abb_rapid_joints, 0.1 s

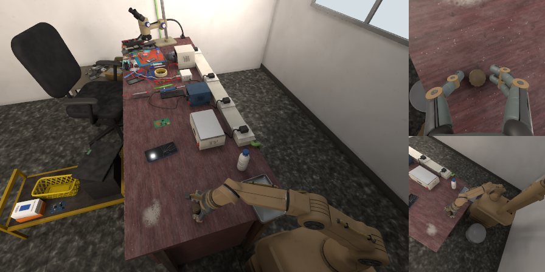R joints -58 50 48 -17 62 58, 334 443 21, 27 41 -87, 94 -31 14, 43, tips 0 -29 123, 10 28 123, -10 28 123. Torso joints 215. Camera 62 496 715, 64 -20 -74, -28 -96 1
MoveAbsJ [-58.4,50.2,47.6,-17.3,61.6,58.4], vmax, fine, tool0;
g_MoveTo 43.0;
Set_thumb [0.0,-29.1,122.5];
Set_index [9.7,28.2,123.1];
Set_middle [-9.7,28.3,123.4];
Set_torso [214.8];

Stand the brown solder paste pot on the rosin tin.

MoveAbsJ [-58.5,49.0,49.7,-17.0,60.5,59.0], vmax, fine, tool0;
g_MoveTo 28.3;
Set_thumb [0.0,-21.1,122.5];
Set_index [9.7,20.2,123.1];
Set_middle [-9.7,20.3,123.4];
